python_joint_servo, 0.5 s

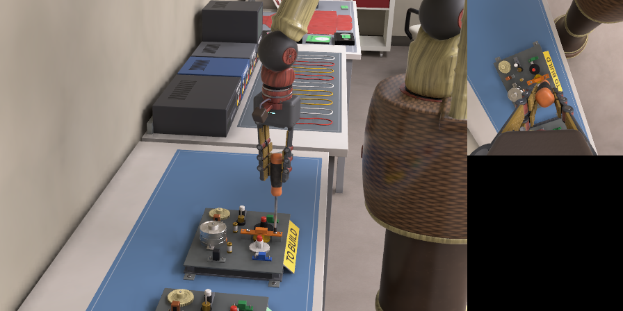R joints -50 12 41 99 -4 29 150, 344 356 211, 1 -5 -100, -99 13 -1, 32. Torso joints 435. Base. Camera -22 1661 847, 31 -86 -41, -94 -34 0
arm.servo_j([-0.868, 0.203, 0.719, 1.736, -0.068, 0.511, 2.626])
arm.gripper.move(0.032)
torso.move(0.435)
base.move(0.000, 0.000, 0.000)

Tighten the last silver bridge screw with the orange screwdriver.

arm.servo_j([-0.860, 0.203, 0.724, 1.728, -0.057, 0.515, 2.877])
arm.gripper.move(0.020)
